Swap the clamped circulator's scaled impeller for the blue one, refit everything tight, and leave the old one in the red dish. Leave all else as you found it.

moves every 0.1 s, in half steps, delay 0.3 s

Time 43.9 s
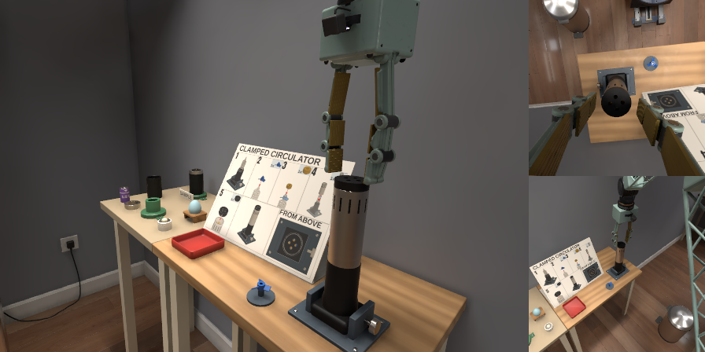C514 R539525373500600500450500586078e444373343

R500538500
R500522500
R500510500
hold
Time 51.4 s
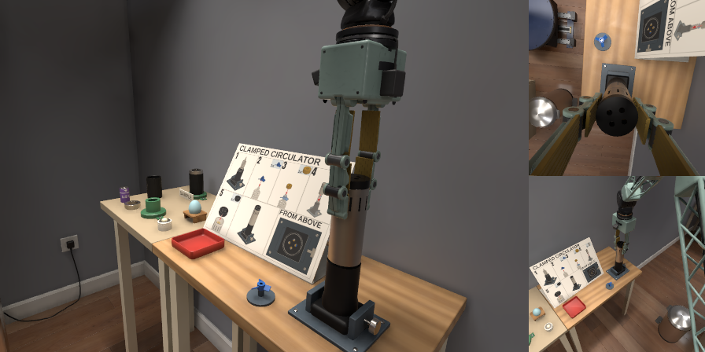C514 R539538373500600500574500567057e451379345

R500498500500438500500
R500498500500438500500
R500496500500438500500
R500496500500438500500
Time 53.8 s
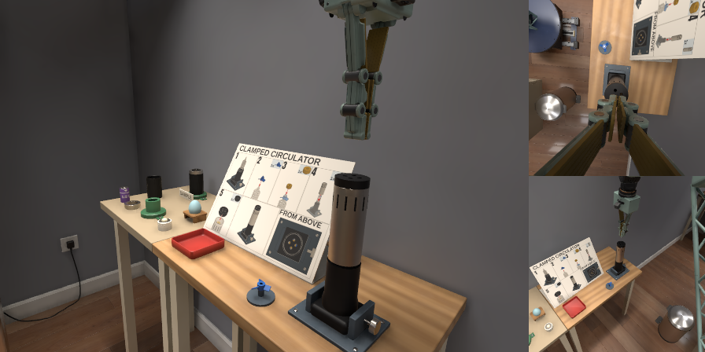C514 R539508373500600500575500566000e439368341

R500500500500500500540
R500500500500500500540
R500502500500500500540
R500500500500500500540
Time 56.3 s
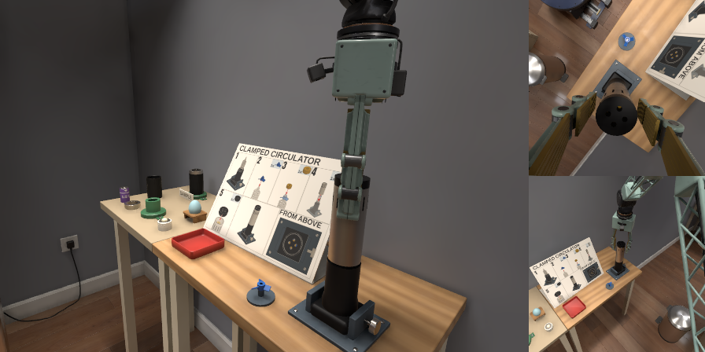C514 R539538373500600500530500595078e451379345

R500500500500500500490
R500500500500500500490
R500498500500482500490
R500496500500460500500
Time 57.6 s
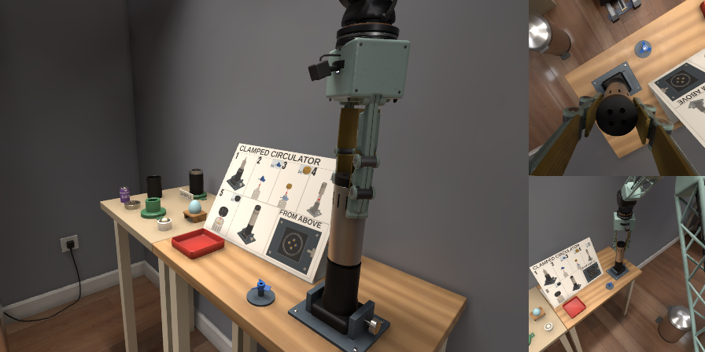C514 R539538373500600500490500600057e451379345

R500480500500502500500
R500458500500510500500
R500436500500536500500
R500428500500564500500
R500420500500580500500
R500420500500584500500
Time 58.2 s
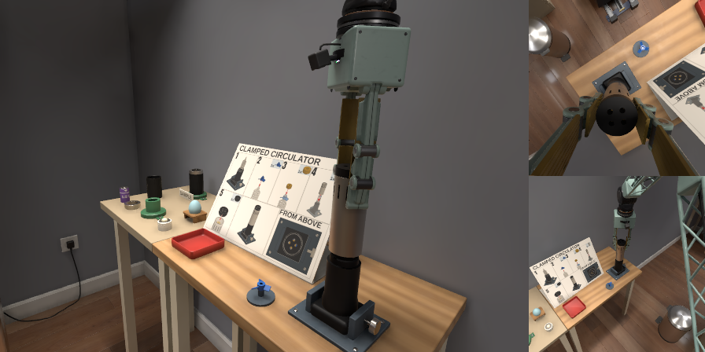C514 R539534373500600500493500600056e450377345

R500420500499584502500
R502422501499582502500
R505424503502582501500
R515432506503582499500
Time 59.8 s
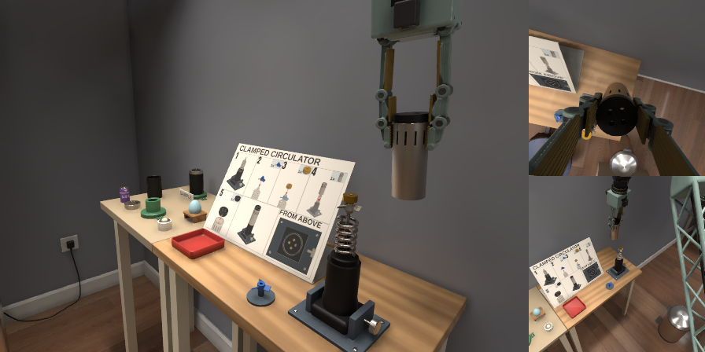C514 R567514385511599503572494431056e453381347

R498630499502580508500
R497626501502580508500
R499618502500576507500
R500602500499566506500
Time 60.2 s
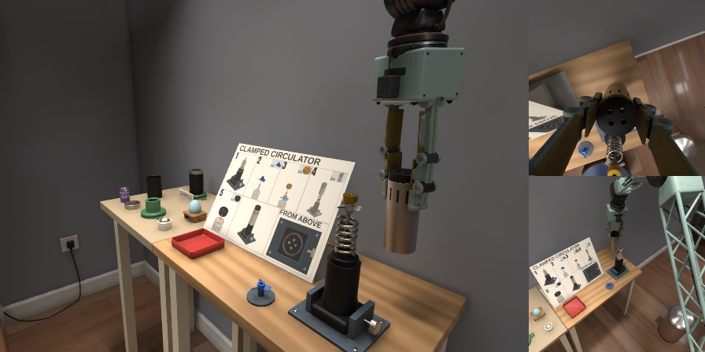C514 R567541384506600502521500402056e464394351

R500574500500546504500
R500548500500524500500
R498528499501510498500
R498522499501504498521
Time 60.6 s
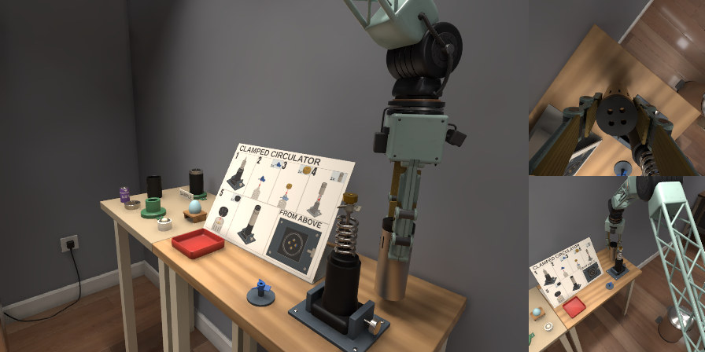C514 R567564385500600500470499405056e475409354

R498514499500500500500
hold
R500504500
hold
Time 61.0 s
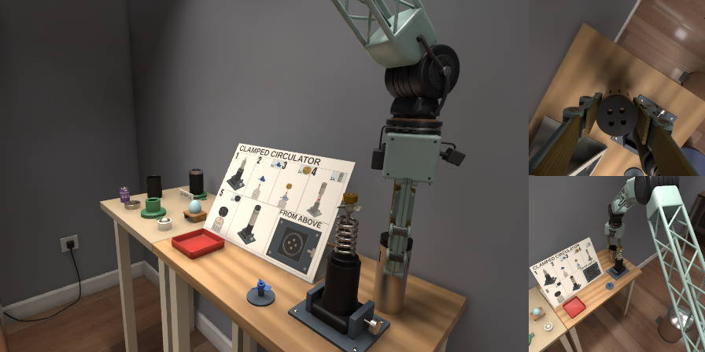C514 R567570385500600500462500407057e478414355

hold
hold
hold
R500478500501516498500
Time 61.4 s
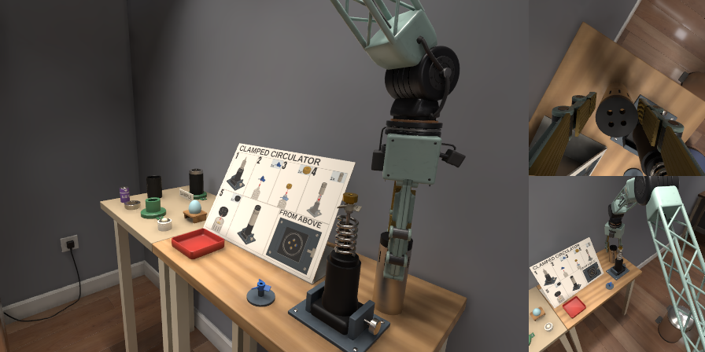C514 R567571384500600500463500407078e478414355

R500450500503536495500
R500416500504556493500
R500400500505568491500
R500394500507574492500
R499390502508576493500
R500394500509578496500
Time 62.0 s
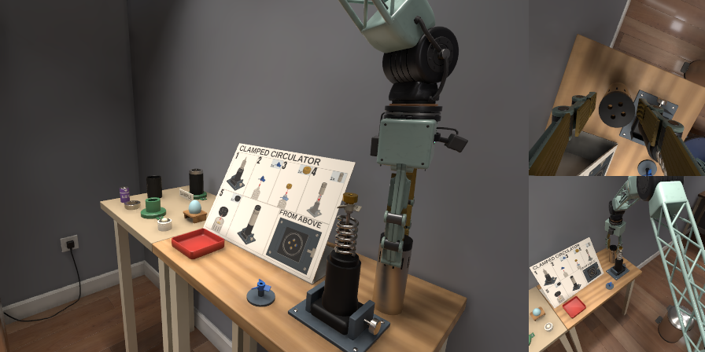C514 R567562385503600501442503418078e474407354

R497396498511578497460
R485406494510576499500
R472418489511576501500
R454440483508578507500
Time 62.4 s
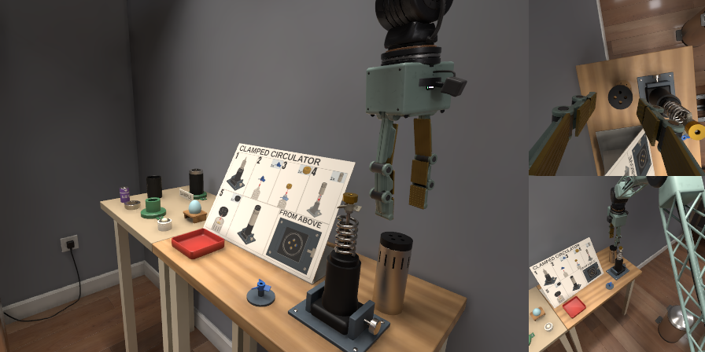C514 R567539385511599503408511462078e463392350

R440458472506578510500
R424478468503574515500
R413494462501572519500
R417512464499572518500
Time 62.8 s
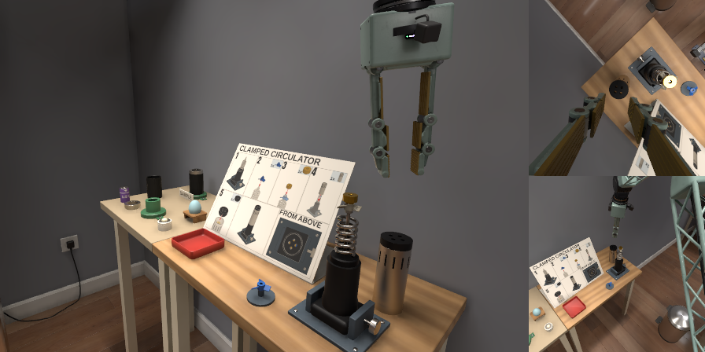C514 R563523383514599504401513511045e452380347

R427524470497570517500
R457534482498556512500
R483540493498540508500
R497530498499522506500
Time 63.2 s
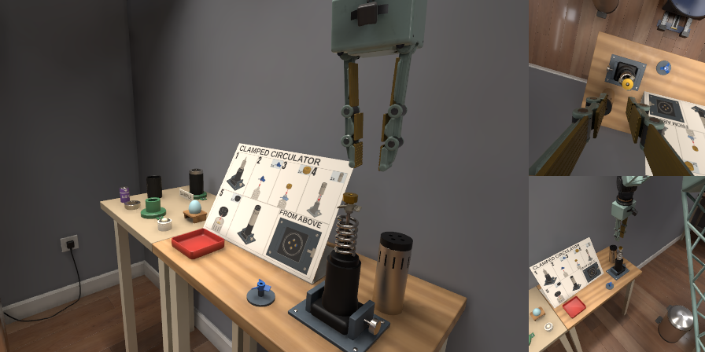C514 R545520375506600502425503566038e444373343

hold
hold
hold
hold
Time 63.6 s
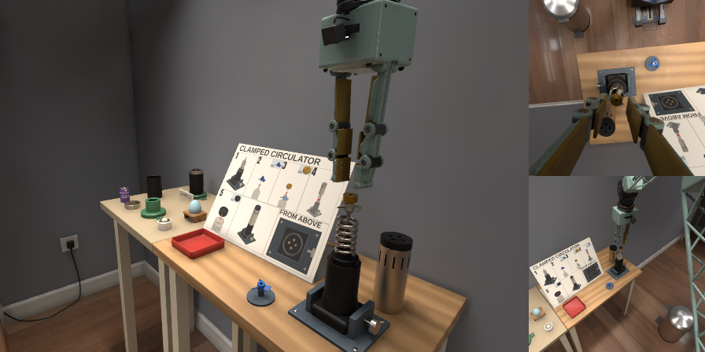C514 R539526373500600500450500586038e446374344

hold
R500516500
R501530498
R503538499
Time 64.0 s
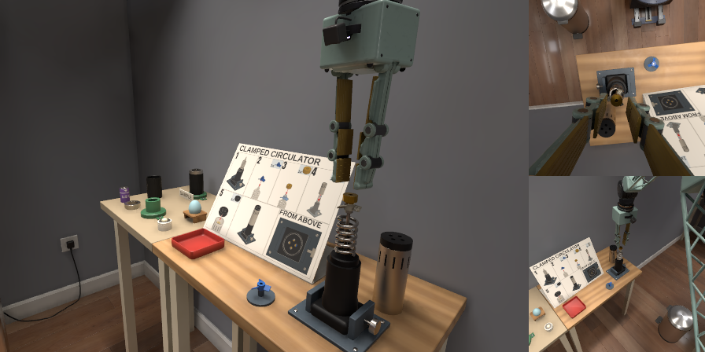C514 R539526373500600500450500586038e446374344

R500530500
R499516502
R500506500
hold
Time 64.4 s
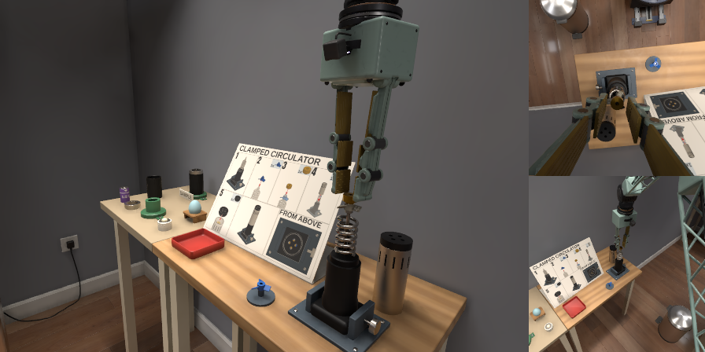C514 R539532373499600500450500586038e449376344

R500500500501500498462
hold
R500498500
hold
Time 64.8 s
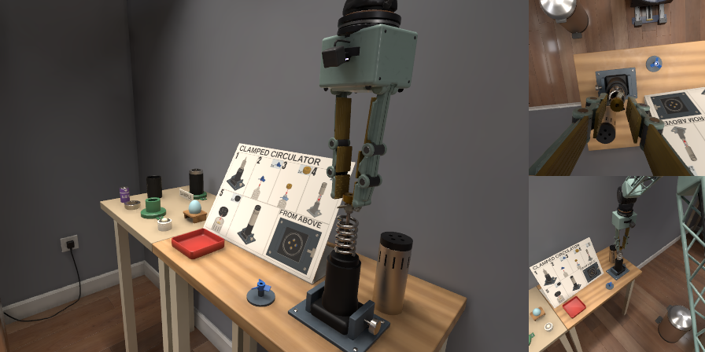C514 R539534373500600500450500586038e450377345

hold
hold
R500500500500494500500
R500500500500466500500
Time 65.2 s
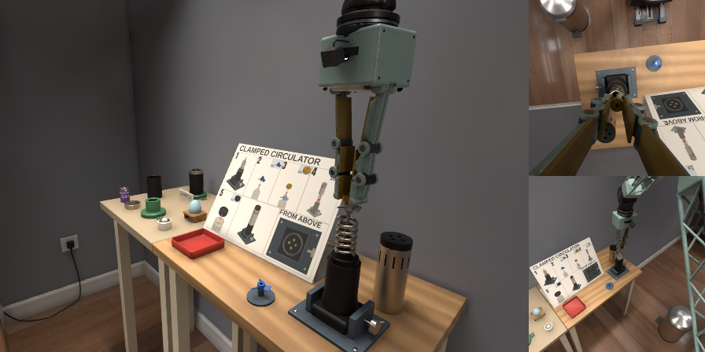C514 R539533373500600500450500586023e449377344

R500500500500436500500
R500500500500418500500
R500500500500416500500
R500500500500416500500
R500500500500416500500
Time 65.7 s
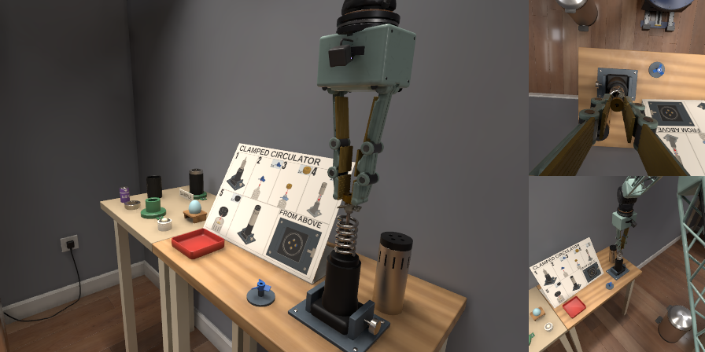C514 R539533373500600500436500577023e449377344

R500500500500416500500
R500500500498416499500
R500500500498416499500
R500500500500416500500
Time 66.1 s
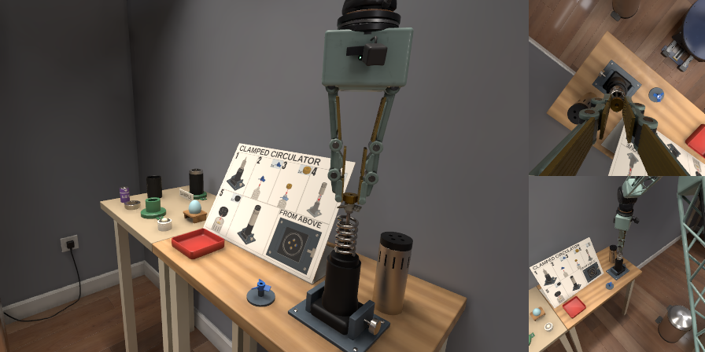C514 R539533373500600500403500526023e449377344

R500500500500416500500
R500500500500416500500
R500500500498416499500
R500500500500416500500
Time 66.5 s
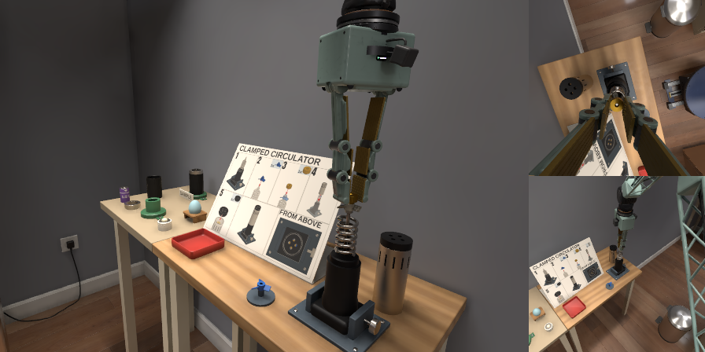C514 R539533373500600500409500458023e449377344

R500500500500416500500
R500500500500416500500
R500500500500416500500
R500500500500416500500
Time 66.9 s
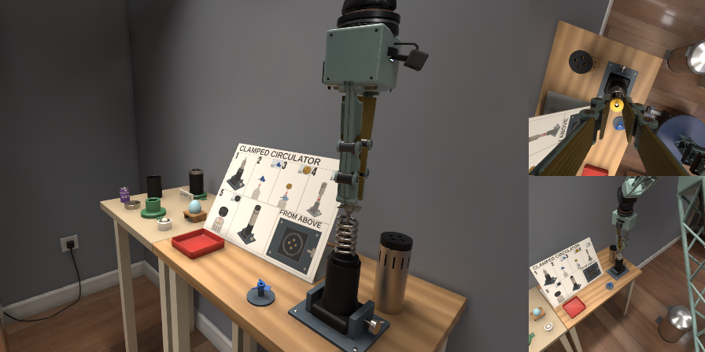C514 R539533373500600500450500413023e449377344

R500500500498416499500
R500500500498416499500
R500500500500416500500
R500500500500416500500
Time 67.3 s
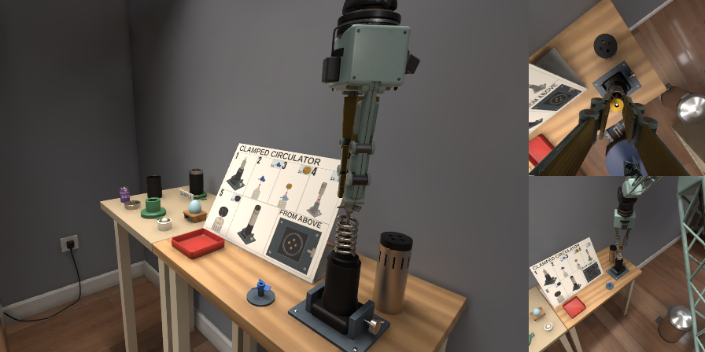C514 R539533373500600500510500401023e449377344

R500500500500416500500
R500500500500416500500
R500500500498416499500
R500500500498416499500
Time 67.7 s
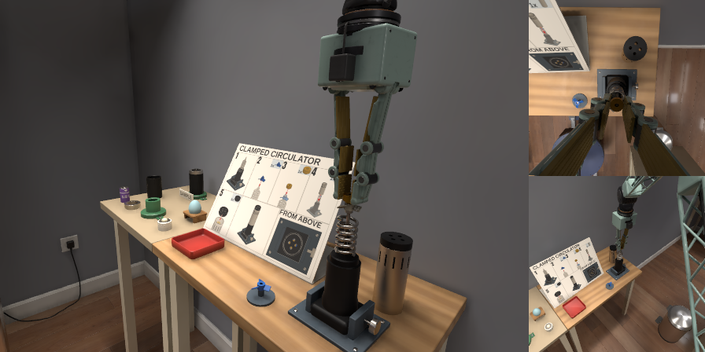C514 R539533373500600500566500425023e449377344

R500498500500416500500
R500498500500416500500
R500498500500416500500
R500498500500416500500
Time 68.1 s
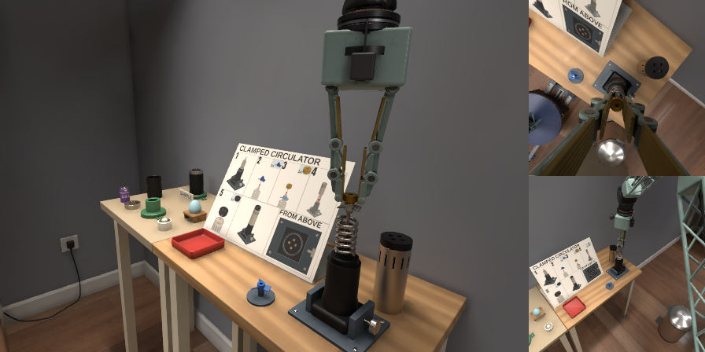C514 R539533373500600500597500477023e449377345

R500498500500416500500
R500498500500416500500
R500498500500416500500
R500498500500416500500
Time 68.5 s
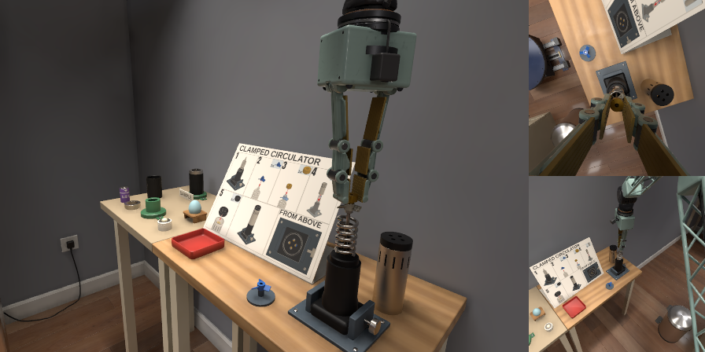C514 R539533373500600500595500530023e449377344

R500498500500416500500
R500498500500416500500
R500498500500416500500
R500498500500426500510
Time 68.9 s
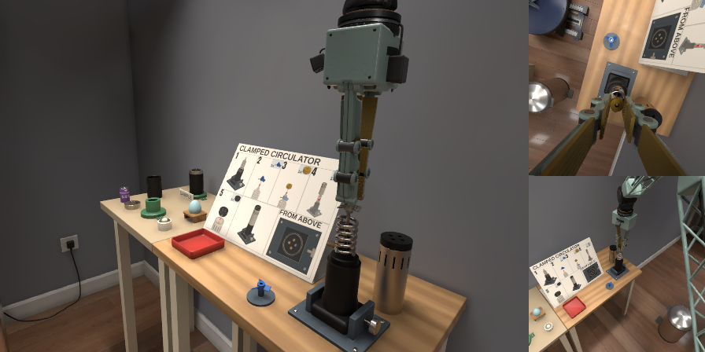C514 R539533373500600500554500584023e449377344

R500498500500456500500
hold
hold
hold
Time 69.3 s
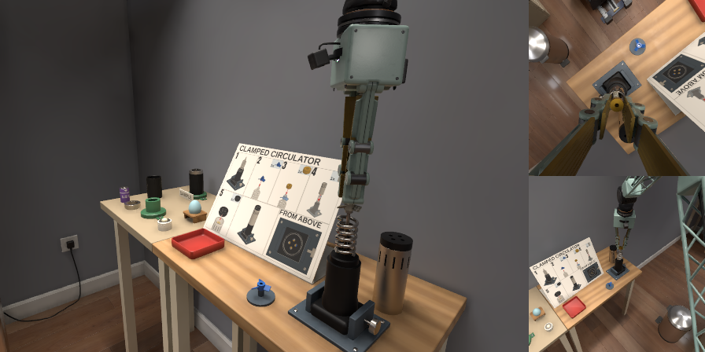C514 R539533373500600500497500600023e449377345

hold
R500502500500510500500
R500502500500542500500
R500500500500570500500
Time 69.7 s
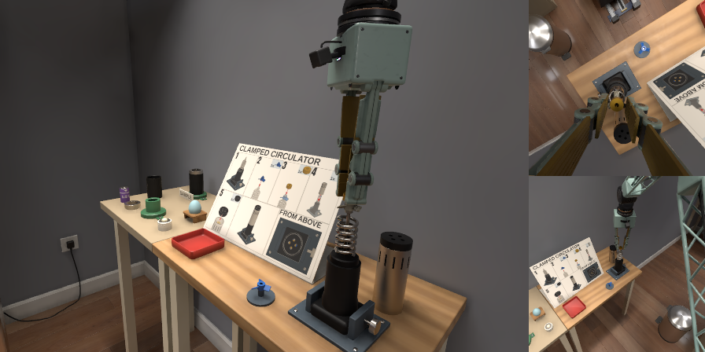C514 R539533373500600500491500600034e449377345

R500498500500582500500
R500500500500584500500
R500500500500586500500
R500500500500584500500
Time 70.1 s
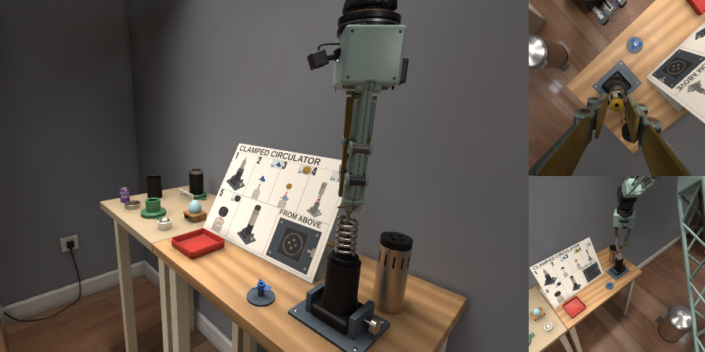C514 R539533373500600500518500598033e449377345

R500500500500584500500
R500500500500584500500
R500500500500584500500
R500500500500584500500
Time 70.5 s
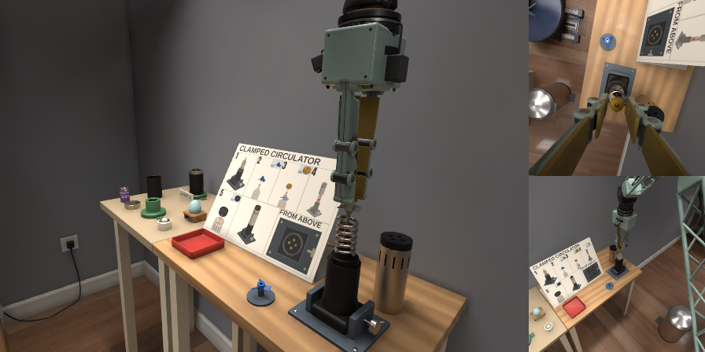C514 R539533373500600500572500570033e449377344

R500500500500584500500
R500500500500584500500
R500500500500584500500
R500500500500584500500
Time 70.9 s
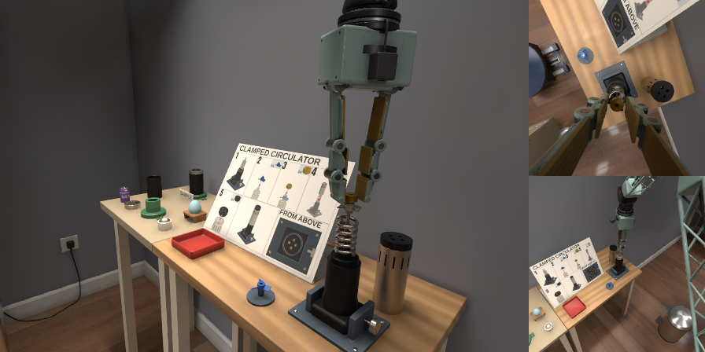C514 R539533373500600500599500515033e449377344

R500500500500584500500
R500500500500584500500
R500500500500584500500
R500500500500584500500
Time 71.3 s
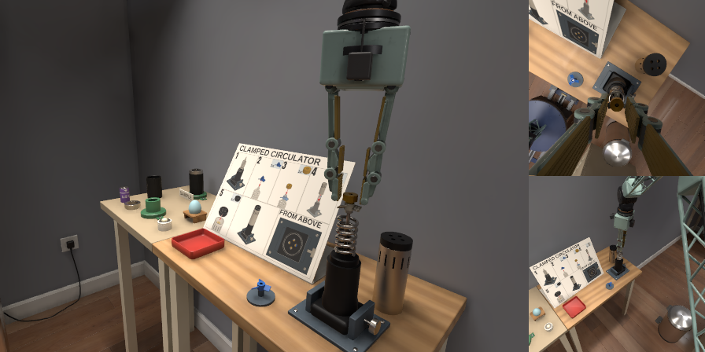C514 R539533373500600500589500455033e449377344

R500500500500584500500
R500500500500582500500
R500500500500582500500
R500500500500584500500
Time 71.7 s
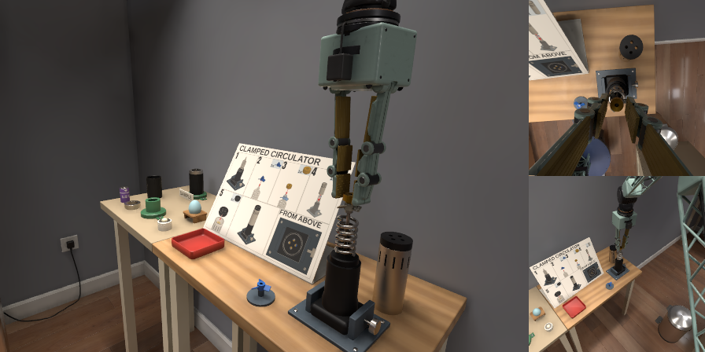C514 R539533373500600500546500411033e449377344

R500500500500584500500
R500500500500584500500
R500500500500584500500
R500500500502584501500
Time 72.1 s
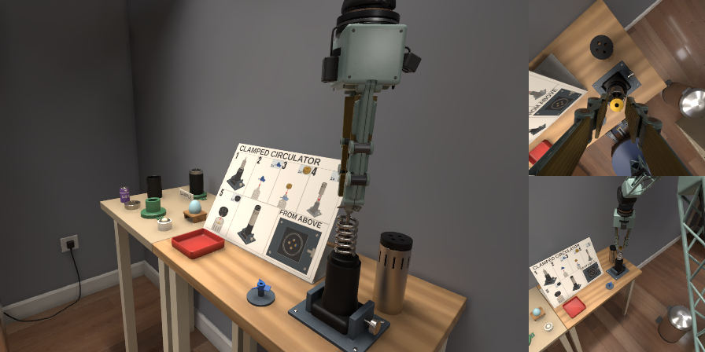C514 R539533373500600500487500401033e449377345

R500500500502584501500
R500500500500584500500
R500500500500584500500
R500500500500584500500
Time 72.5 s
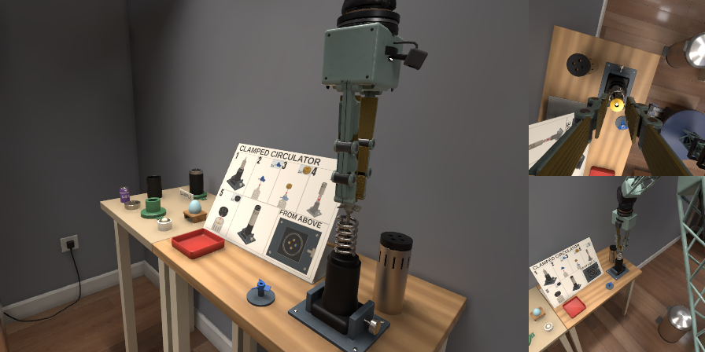C514 R539533373500600500432500427033e449377345

R500500500500584500500
R500500500500584500500
R500500500500584500500
R500500500500584500500
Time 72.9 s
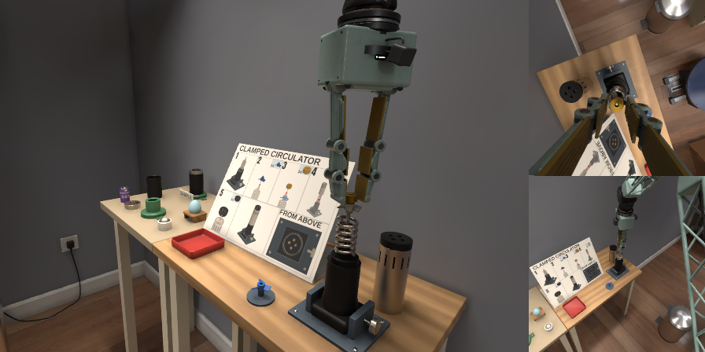C514 R539533373500600500402500480033e449377344

R500500500500584500500
R500500500500584500500
R500500500500584500500
R500500500500568500500
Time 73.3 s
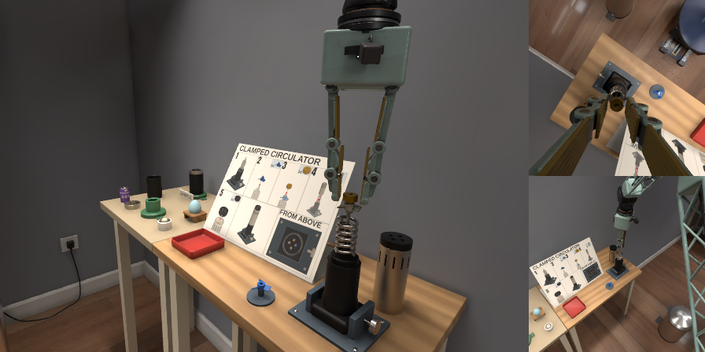C514 R539533373500600500409500541033e449377344

R500500500500536500500
hold
hold
R500500500500498500467
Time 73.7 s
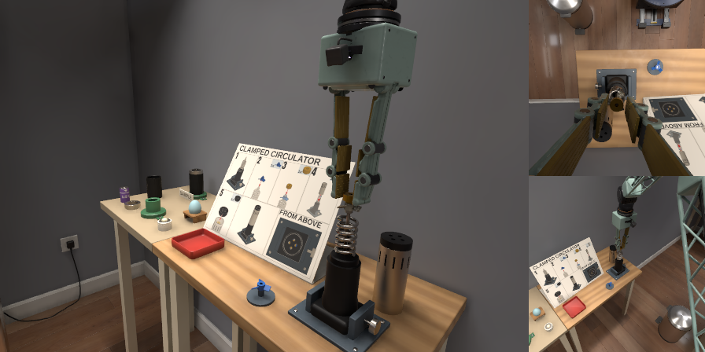C514 R539533373500600500446500584033e449377344

hold
hold
hold
hold
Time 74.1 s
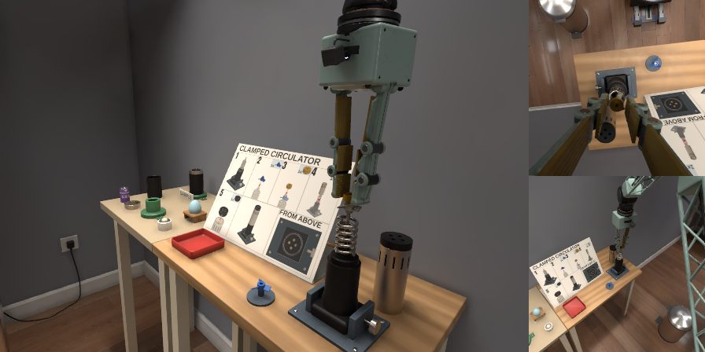C514 R539533373500600500450500587034e449377344

hold
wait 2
R500500500500466500500
R500500500500432500500
R500500500500416500500
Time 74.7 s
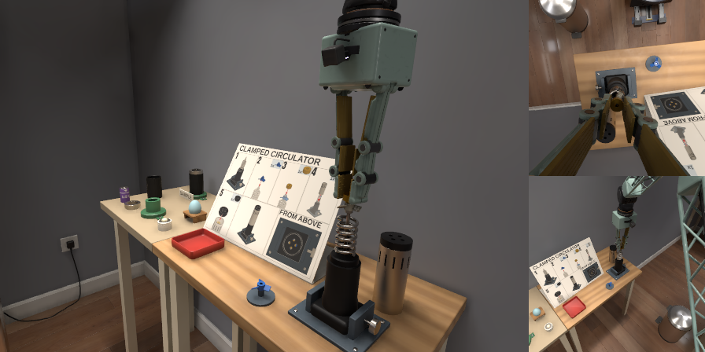C514 R539533373500600500450500587023e449377344

R500500500500416500500
R500500500500416500500
R500500500500416500500
R500500500500416500500
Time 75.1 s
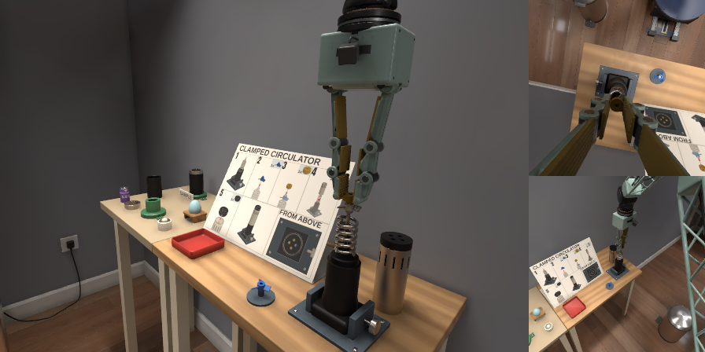C514 R539533373500600500420500561023e449377344

R500500500500416500500
R500500500500416500500
R499500502500416500500
R499500502500416500500
